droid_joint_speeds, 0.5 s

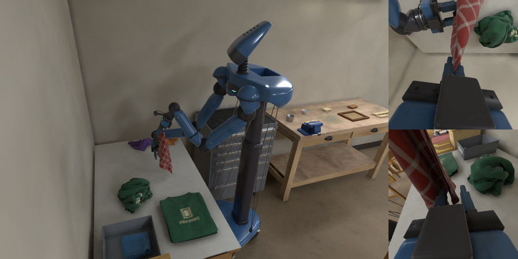R joints 9 24 61 73 -96 -97, 571 -80 157, 2 96 -28, 100 -3 0, 34. L joints -33 35 109 -6 -112 -167, 572 -73 366, 48 -19 -86, 29 96 -6, 6. Torso joints 759. Base. Camera 733 1431 1206, -24 -85 -48, -97 25 3

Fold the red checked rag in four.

[0.00, 0.00, 0.00, 0.00, 0.00, 0.00, 0.64, 0.00, 0.00, 0.00, 0.00, 0.00, 0.00, 1.00, 0.000, 0.000, 0.000, 0.000]
